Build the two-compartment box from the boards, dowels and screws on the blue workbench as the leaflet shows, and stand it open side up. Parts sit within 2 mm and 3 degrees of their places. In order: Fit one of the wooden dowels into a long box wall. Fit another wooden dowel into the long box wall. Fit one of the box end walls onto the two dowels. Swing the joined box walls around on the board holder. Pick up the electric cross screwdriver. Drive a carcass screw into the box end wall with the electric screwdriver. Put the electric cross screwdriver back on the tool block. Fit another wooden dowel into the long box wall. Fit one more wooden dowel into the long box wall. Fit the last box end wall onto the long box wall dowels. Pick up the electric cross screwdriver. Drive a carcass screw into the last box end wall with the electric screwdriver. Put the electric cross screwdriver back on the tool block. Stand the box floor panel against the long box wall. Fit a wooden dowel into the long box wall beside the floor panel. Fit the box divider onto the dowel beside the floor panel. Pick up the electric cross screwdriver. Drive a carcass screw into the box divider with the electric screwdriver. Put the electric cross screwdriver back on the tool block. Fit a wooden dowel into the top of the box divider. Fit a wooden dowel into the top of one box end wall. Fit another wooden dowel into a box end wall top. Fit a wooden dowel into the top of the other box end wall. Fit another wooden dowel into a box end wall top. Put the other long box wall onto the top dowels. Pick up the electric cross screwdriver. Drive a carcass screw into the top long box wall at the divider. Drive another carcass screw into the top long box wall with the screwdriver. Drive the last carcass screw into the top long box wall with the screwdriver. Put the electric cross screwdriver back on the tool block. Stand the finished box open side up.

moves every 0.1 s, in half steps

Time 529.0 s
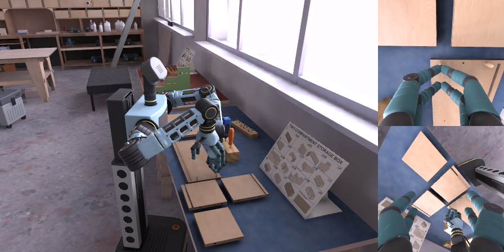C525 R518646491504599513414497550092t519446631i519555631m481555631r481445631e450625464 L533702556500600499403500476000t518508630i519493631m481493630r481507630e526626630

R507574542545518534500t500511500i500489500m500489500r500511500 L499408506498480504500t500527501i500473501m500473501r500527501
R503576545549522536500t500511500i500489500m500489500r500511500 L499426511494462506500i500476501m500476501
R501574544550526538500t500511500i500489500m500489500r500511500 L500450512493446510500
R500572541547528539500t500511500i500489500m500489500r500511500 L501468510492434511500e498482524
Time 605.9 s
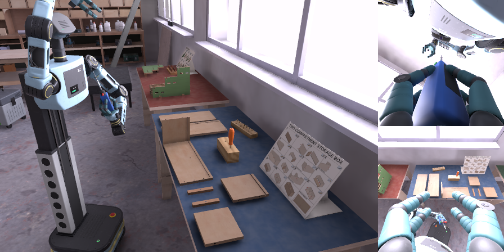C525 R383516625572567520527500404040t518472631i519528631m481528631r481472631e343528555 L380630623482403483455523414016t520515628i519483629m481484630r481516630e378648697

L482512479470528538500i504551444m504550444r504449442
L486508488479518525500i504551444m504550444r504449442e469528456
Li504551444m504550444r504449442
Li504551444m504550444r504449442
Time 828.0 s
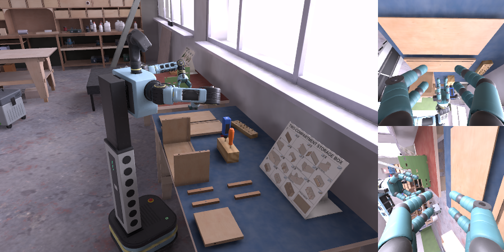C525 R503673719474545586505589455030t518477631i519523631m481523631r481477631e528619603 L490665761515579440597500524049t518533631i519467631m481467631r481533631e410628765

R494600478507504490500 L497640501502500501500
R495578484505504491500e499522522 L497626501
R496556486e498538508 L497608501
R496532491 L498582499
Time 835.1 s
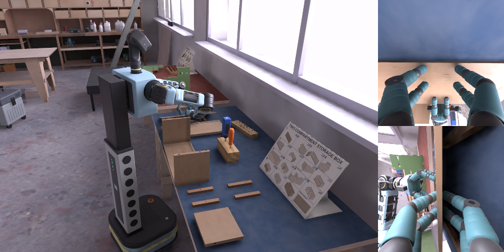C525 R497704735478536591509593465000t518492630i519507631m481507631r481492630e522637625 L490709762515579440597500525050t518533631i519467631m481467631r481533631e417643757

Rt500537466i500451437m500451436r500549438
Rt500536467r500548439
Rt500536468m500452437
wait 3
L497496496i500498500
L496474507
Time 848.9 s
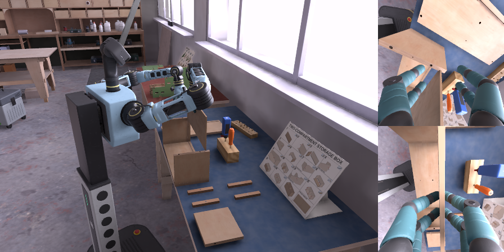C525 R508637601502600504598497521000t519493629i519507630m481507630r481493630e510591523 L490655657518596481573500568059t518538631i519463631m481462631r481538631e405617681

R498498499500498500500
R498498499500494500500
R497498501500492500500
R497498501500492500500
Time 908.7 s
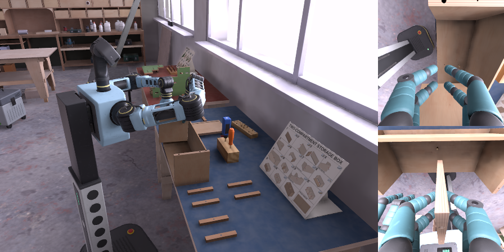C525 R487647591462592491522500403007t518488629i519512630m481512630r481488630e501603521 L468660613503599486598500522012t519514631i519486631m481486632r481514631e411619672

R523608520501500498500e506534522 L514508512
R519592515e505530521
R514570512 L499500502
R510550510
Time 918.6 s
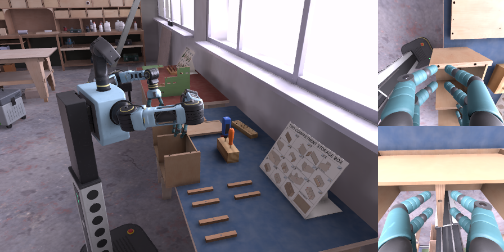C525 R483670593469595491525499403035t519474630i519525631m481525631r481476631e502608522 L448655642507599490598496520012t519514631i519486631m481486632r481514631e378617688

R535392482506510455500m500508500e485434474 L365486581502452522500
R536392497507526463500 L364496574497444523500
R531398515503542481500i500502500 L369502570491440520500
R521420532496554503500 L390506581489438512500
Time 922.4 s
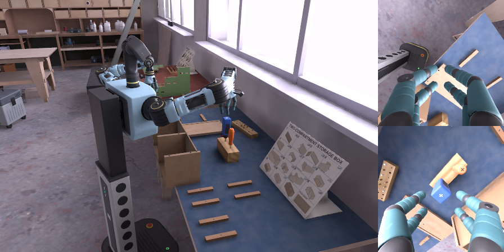C525 R555648625500600500444500417055t519465631i519536631m481536631r481464631e530596550 L434651705500600499556501583012t519514631i519486631m481486632r481514631e358614691

hold
hold
hold
hold
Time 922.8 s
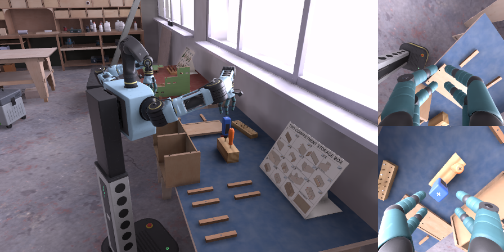C525 R554648624501600501444501417055t519465631i519536631m481536631r481464631e530596551 L432650704501600499556500583012t519514631i519486631m481486632r481514631e359615691

R504502500
hold
hold
hold
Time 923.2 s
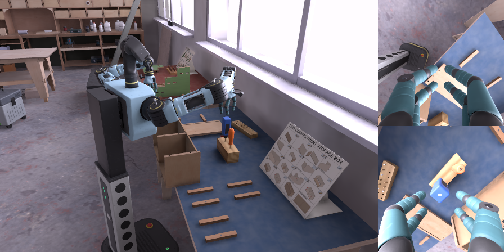C525 R554648624501600500444501417055t519465631i519536631m481536631r481464631e530596551 L433651704500600499556500583012t519514631i519486631m481486632r481514631e359615691

hold
hold
R501502498
R498512499
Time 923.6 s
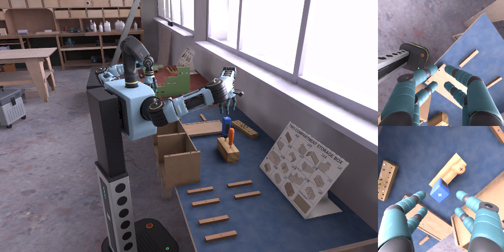C525 R554648624501600500444501417055t519465631i519536631m481536631r481464631e530596551 L433651704500600499556500583012t519514631i519486631m481486632r481514631e359615691

R497524501
R497530501499500502500
R499528502
R500518500
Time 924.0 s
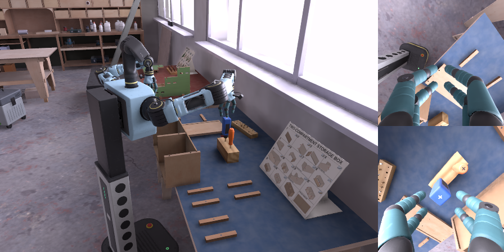C525 R554653625500600500444500417055t519465631i519536631m481536631r481464631e530598552 L433651704501600499556500583012t519514631i519486631m481486632r481514631e359615691

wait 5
R499500497
hold
hold
R499522497
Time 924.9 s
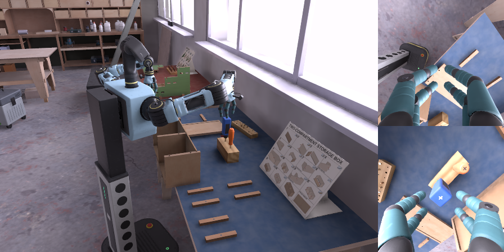C525 R554653625500600500444500417055t519465631i519536631m481536631r481464631e530598552 L433651704501600499556500583012t519514631i519486631m481486632r481514631e359615691

R499544497501498498500
R502564496
R502568496
R500568496
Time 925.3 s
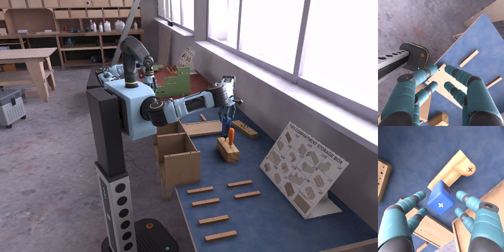C525 R554660625500600500445500417055t519465631i519536631m481536631r481464631e531602552 L433651704501600499556500583012t519514631i519486631m481486632r481514631e359615691

R499568497
R499568497
R499568497
R499560497
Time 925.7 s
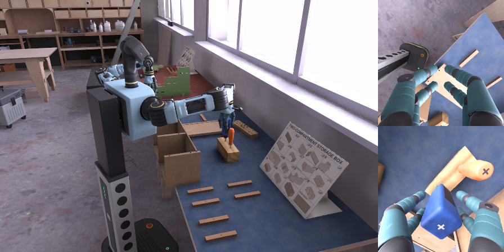C525 R554673625500600500445500417055t519465631i519536631m481536631r481464631e532607552 L433651704501600499556500583012t519514631i519486631m481486632r481514631e359615691

R499546497
R497528496
hold
R499504497
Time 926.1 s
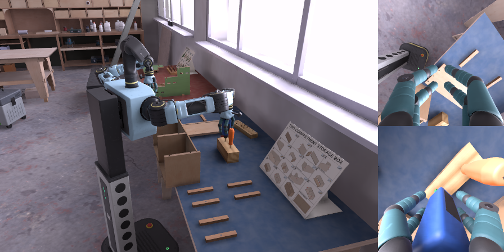C525 R554679625500600500445500417055t519465631i519536631m481536631r481464631e532609553 L433651704501600499556500583012t519514631i519486631m481486632r481514631e359615691

hold
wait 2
Rt500505500i500495500m500495500r500505500
hold
Rt500505500i500495500m500495500r500505500
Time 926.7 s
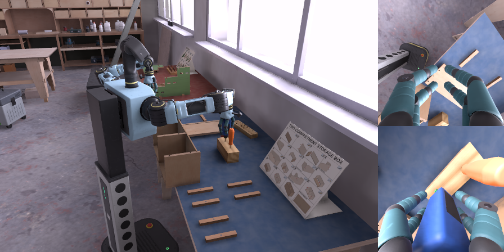C525 R554680625501600500445500417049t519468631i519533631m481533631r481467631e532610553 L433651704501600499556500583012t519514631i519486631m481486632r481514631e359615691

Rt500505500i500495500m500495500r500505500
Rt500504500i500495500m500495500r500505500
Rt500504500i500495500m500495500r500505500
Rt500504500i500495500m500495500r500505500
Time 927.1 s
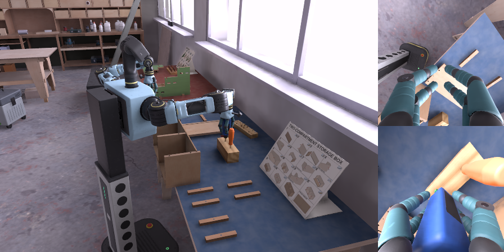C525 R554680625501600500445500417039t519473631i519528631m481528631r481473631e532609553 L433651704501600499556500583012t519514631i519486631m481486632r481514631e359615691

Rt500504500i500495500m500495500r500506500
Rt500504500i500495500m500495500r500506500
Rt500504500i500495500m500495500r500506500
Rt500504500i500495500m500495500r500506500
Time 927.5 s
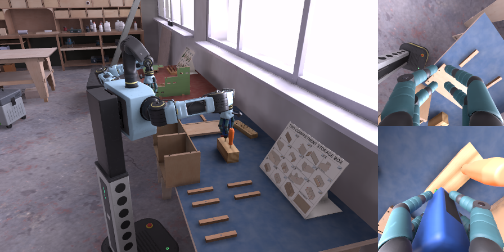C525 R554680625501600500445500417028t519478631i519522631m481523631r481478631e532609553 L433651704501600499556500583012t519514631i519486631m481486632r481514631e359615691

Rt500504501i500495500m500501500r500501500
Rt500504501i500499500m500501500
Rt499500500i500498499m500497499r500503499
Rt500517492i500472487m500469487r500531486
Rt500530482i500454469m500452469r500547468
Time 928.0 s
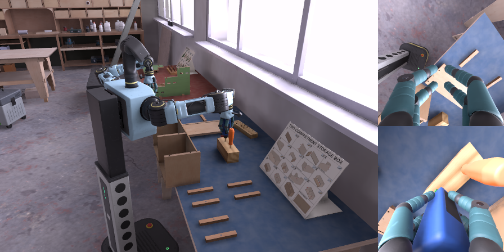C525 R554680625501600500445500417023t518481631i519520631m481522631r481480632e532610553 L433651704501600499556500583012t519514631i519486631m481486632r481514631e359615691

Rt500531480i500454465m500452465r500548463
Ri500455465
Rt499530482i500454464m500453464r500547462
Rt499530482i500453463m500453463r500548461
Rt499531481i500453461m500452461r500548459
Rt499531480i500452460m500451460r500549458
R499492497t499532479i500451458m500450458r500550456
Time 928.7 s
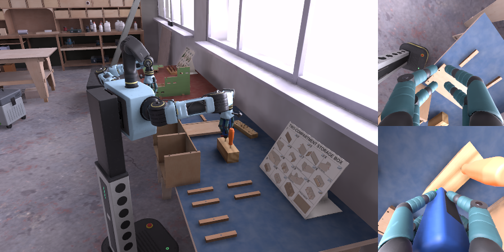C525 R554680625500600500445500417016t520485629i519517630m481519630r481483631e532610553 L433651704501600499556500583012t519514631i519486631m481486632r481514631e359615691

R499470497t499533478i500451456m500450456r500550454
R499442497t498536474i500449449m500448449r500552447
R499418497t498537471i500448444m500447444r500553442
R499406497
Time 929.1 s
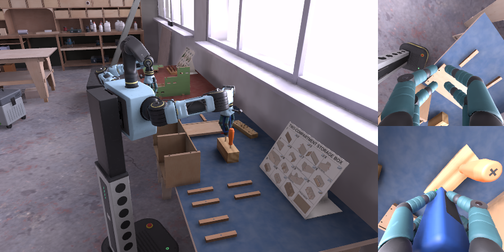C525 R554673625500600500445500417015t519485629i519517630m481518630r481483631e532607552 L433651704500600499556500583012t519514631i519486631m481486632r481514631e359615691

R500396496
R505388491501500498500t499537472r500553443e489450494
R525384470505500496500
R551388444511500492500
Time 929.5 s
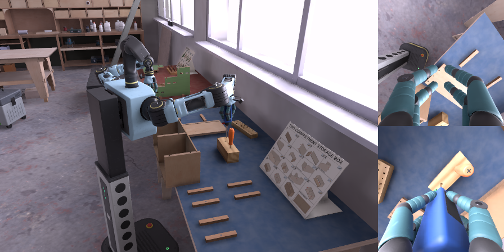C525 R555658625501600501445501417015t520486629i519517630m481518630r481483630e531599550 L433651704500600499556500583012t519514631i519486631m481486632r481514631e359614691

R574398415515498490500
R583416393520496488500
R572452375526490482500
R551490364530486478500
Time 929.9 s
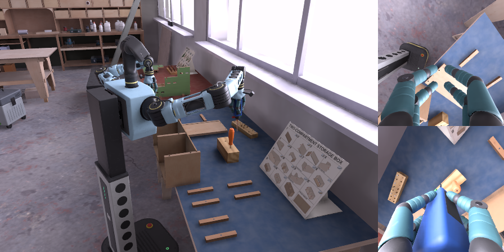C525 R568642609508599512447514416015t520486629i519517630m481518630r481483630e531596534 L433651704501600499556500583012t519514631i519486631m481486632r481514631e359614691

R527522355522494473500
R513536350510506473500
R513534347497520476500
R521526345490530481500
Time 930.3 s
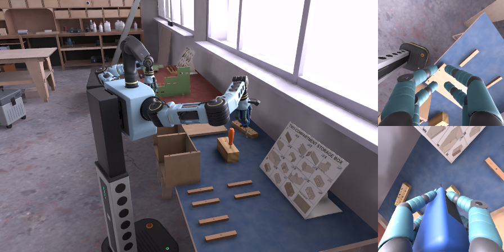C525 R573647585523595520450529418015t520486628i519517630m481518630r481483630e525604507 L433650704501600499556500583012t519514631i519486631m481486632r481514631e359614691

R526516343485538485500
R531508344483542489500
R530506341483544493500
R526504339485546499500
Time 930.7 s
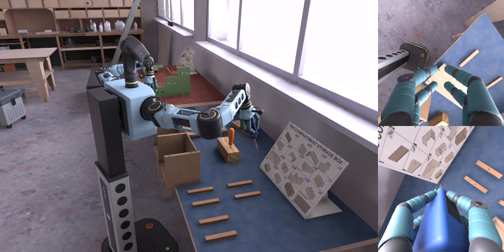C525 R578649560533594507436528429015t520486628i519517630m481518630r481483630e517611493 L433651704500600499556500583012t519514631i519486631m481486632r481514631e359614691

R523508337486546501500
R516510336487548507500
R511516338490548510500t498536473
R506520339492550514500
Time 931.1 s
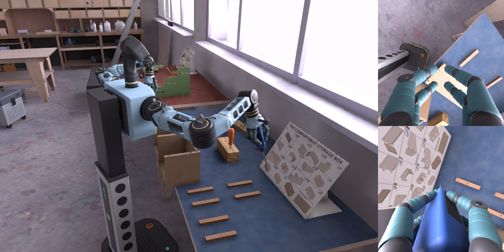C525 R581651533531595493419523446015t520486628i519517630m481518630r481483630e510616485 L433650704500600499556500583012t519514631i519486631m481486632r481514631e359614691

R501526339495550518500e469528477 Le502500501
R498532340499550522500
R497542343507550524500
R498550349513550526500
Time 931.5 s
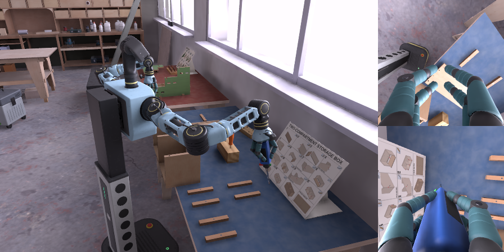C525 R582657507517598487405513470015t519486629i519517630m481519630r481483630e505620481 L433650704501600499556500583012t519514631i519486631m481486632r481514631e359614691

R500554366519548524500
R506552385522544519500
R508542413520538513500
R508530439516528509500
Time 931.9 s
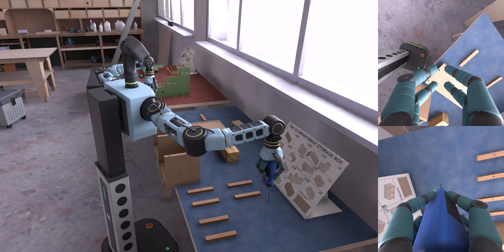C525 R582666487503600496400503496015t519486629i519517630m481519630r481483630e505621481 L433650704501600500556500583012t519514631i519486631m481486632r481514631e359614691

R506516464510518503500
hold
hold
hold
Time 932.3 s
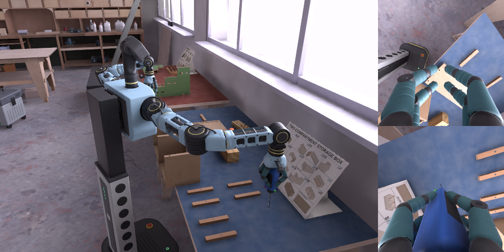C525 R583669482501600501400501503015t519486629i519517630m481519630r481483630e506620482 L433650704500600500556500583012t519514631i519486631m481486632r481514631e359614691

hold
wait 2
R495494504
hold
hold
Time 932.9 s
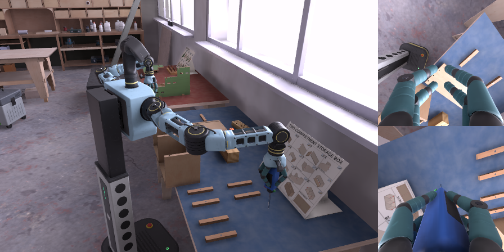C525 R583668483501600500400501503015t519486629i519517630m481519630r481483630e506620482 L433650704500600500556500583012t519514631i519486631m481486632r481514631e359614691

hold
Rt499536474m501447443
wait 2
R497492501 L496496500
R497480501e504486502 L496484500e502486501
R497464501e504470502 L497468501e502470501
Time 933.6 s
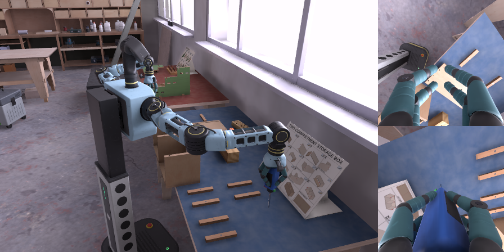C525 R583668483501600500400501503015t520486629i519517630m481518630r481483630e506620482 L433650704500600500556500583012t519514631i519486631m481486632r481514631e359614691

R495446502e504454502 L497450501e504456502
R495436502e504448502 L497440501e504450502
R496434500e504446502 L496438500e504448502
R497438501500500500500e504446502 L496442500e502448501
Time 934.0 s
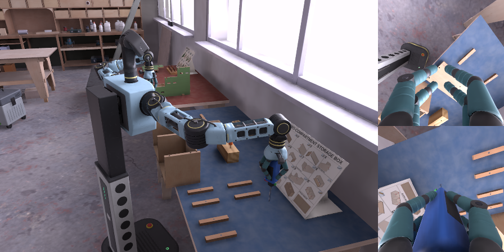C525 R583660483501600500400501503015t520486629i519517630m481518630r481483630e506612482 L433642704500600500556500583012t519514631i519486631m481486632r481514631e360607691

R497444501e504446502 L497448501e502448501
R497444501e502446501 L497448501e502448501
R497446501e502446501 L496450503e500448500
R496444500e500446500 L495448502e500448500
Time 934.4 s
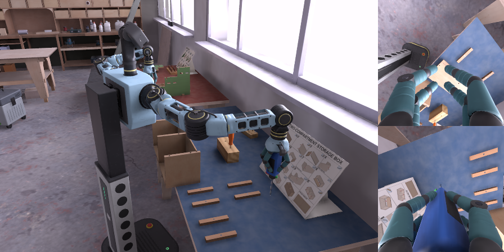C525 R583651483501600500400501503015t520486629i519517630m481518630r481483630e506603482 L433633704500600500556500583012t519514631i519486631m481486632r481514631e360598692

R496450500e500448500 L495454502e498448499
R496460500e500454500 L496464500e498452499
Rt498536475m501448442r501553442
hold
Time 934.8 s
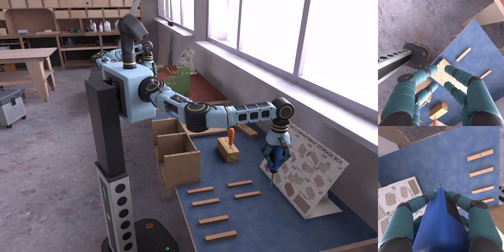C525 R583644483501600500400501503015t520486629i519517630m481518630r481483630e506596482 L433626704500600499556500583012t519514631i519486631m481486632r481514631e359590691

hold
hold
Ri501448443m501448442r501553442 B501501501
B506505505
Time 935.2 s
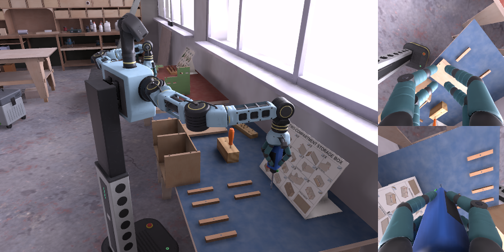C525 R583644483501600500400501503015t519485629i519517630m481518630r481483630e506595482 L433626704500600500556500583012t519514631i519486631m481486632r481514631e359590691

R496494503 B513512512
B520519520
B527526527
B534533533
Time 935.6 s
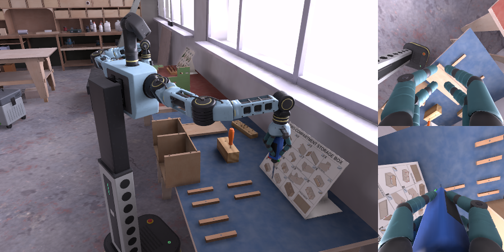C525 R591644506501600501400501497015t519485629i519517630m481518630r481483630e513596497 L427625717501600500550500586012t519514631i519486631m481486632r481514631e355590698

B540539538
B544543542
B547546545
B549549548
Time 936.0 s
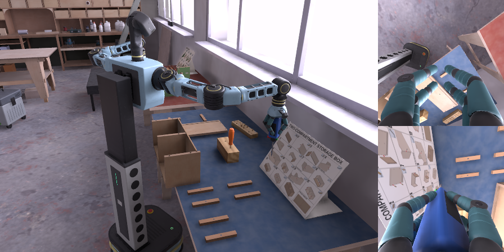C525 R602644555501600501401501485015t519485629i519517630m481518630r481483630e525595534 L413626743500600500539500592012t519514631i519486631m481486632r481514631e345590715

B550550549
B550550549
B549549548
B546546546
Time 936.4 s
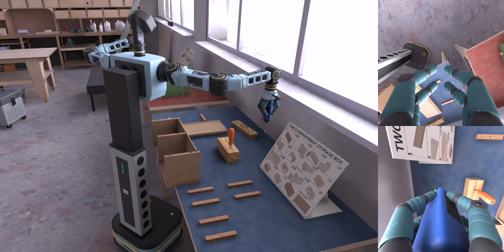C525 R607644604501600500404501472015t519485629i519517630m481518630r481483630e534595579 L396626767501600500528500596012t519514631i519486631m481486632r481514631e329590732

B543542542
B538537537
B533532531
B526525525
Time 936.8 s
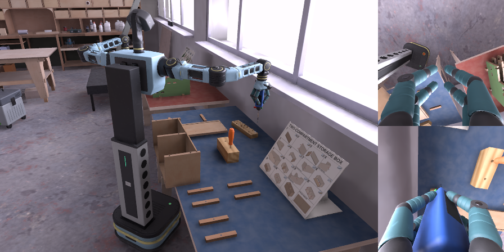C525 R605643651501600500408501461015t519485629i519517630m481518630r481483630e536596614 L376626788501600500516500599012t519514631i519486631m481486632r481514631e316590744

B519518519
B511511511
hold
hold
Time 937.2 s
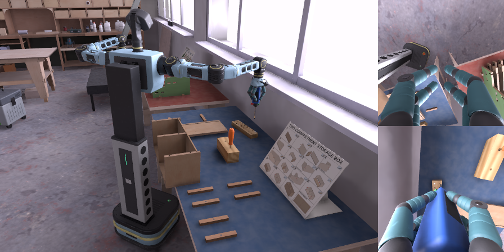C525 R604643662501600500409501459015t519485629i519517630m481518630r481483630e535596626 L371626792501600500513500599012t519514631i519486631m481486632r481514631e311590747

Rt498535476i501449443m501448442r501553442
hold
hold
Ri501449444m501448442r501553442
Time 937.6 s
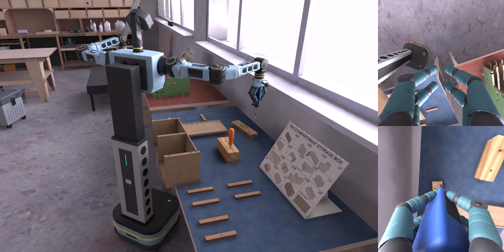C525 R605644661501600501409501459015t519485629i519517630m481518630r481483630e536595626 L372626792500600500513500599012t519514631i519486631m481486632r481514631e311590748

hold
hold
hold
Ri501449444m501448442r501553442
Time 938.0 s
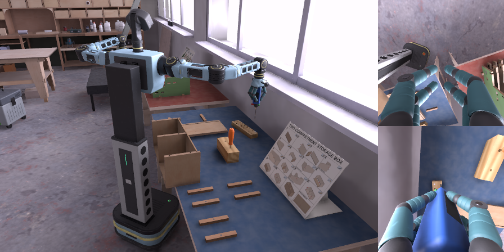C525 R604644661501600501409501459015t519485629i519517630m481518630r481483630e536595626 L372626792501600500513500599012t519514631i519486631m481486632r481514631e311590748

Ri501449444m501448442r501553442
Ri501449444m501448442r501553442
Ri501449444m501448442r501553442
R496502503i501449444m501448442r501553442
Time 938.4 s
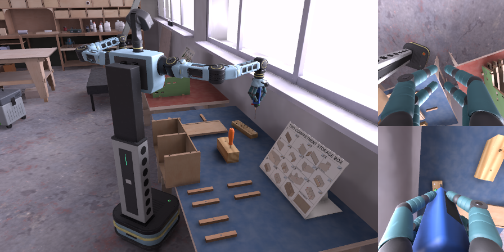C525 R605644661501600501409501459015t519485629i519517630m481518630r481483630e536595626 L372626792501600500513500599012t519514631i519486631m481486632r481514631e311590748

R503522511i501449443m501448441r501553442
R510546524i501449443m501448441r501553442
R518568537i501449443m501448441r501553442
R522580544i501449444m501448442r501553442
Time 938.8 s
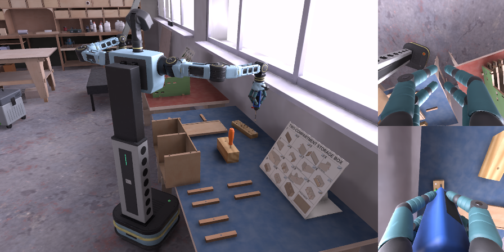C525 R606650664500600501409501459015t519485629i519517630m481518630r481483630e537594629 L372626792501600500513500599012t519514631i519486631m481486632r481514631e311590748

R522578544i501449443m501448441r501553442
R518568537i501449443m501448441r501553442
R512552527i501449443m501448441r501553442
R507536520i501449443m501448441r501553442
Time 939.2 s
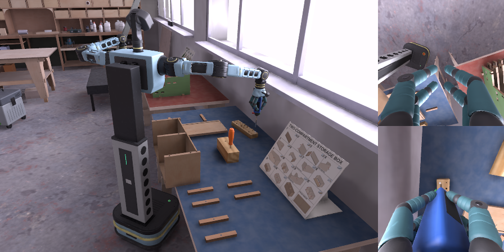C525 R610664671500600500409500459015t519485629i519517630m481518630r481483630e541592639 L372626792501600500513500599012t519514631i519486631m481486632r481514631e311590748

R503518511i501449443m501448441r501553442
Ri501449443m501448441r501553442
Ri501449444m501448442r501553442
Ri501449444m501448442r501553442
Ri501449444m501448442r501553442
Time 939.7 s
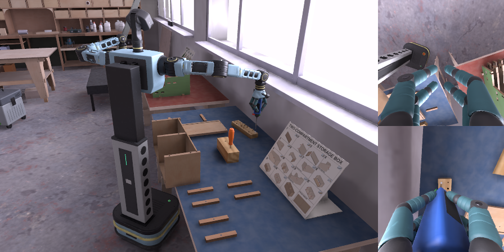C525 R611666672501600501409501459015t519485629i519517630m481518630r481483630e542593642 L372626792501600500513500599012t519514631i519486631m481486632r481514631e311590748

Ri501449444m501448442r501553442
Rt498535477i501449444m501448442r501553442
Ri501449444m501448442r501553442
Ri501449443m501448441r501553442
Rt498536476i501449443m501448441r501553442
Ri501449443m501448441r501553442
Ri501449443m501448441r501553442
R496504498497500501500i501449443m501448441r501553442
R496518500i501449443m501448441r501553442
R496526500i501449443m501448441r501553442
